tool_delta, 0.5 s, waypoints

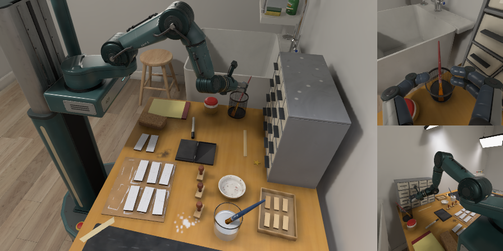R 207 573 909, 62 41 67, 74 0 -68, 30, tips 0 -23 108, 10 21 109, -10 22 109. Camera 746, 0 66 75, 100 0 0

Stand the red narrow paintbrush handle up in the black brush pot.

R557499419502501500501i500500500m500500500
